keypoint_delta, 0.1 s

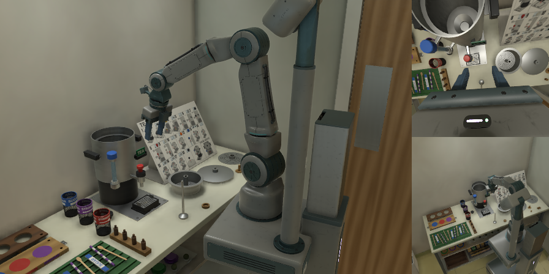R -199 541 1364, -20 97 16, 62 0 78, 53. Base. Camera 842, 0 38 93, 100 1 0

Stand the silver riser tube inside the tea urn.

R518510478500500508513500497 B500500500
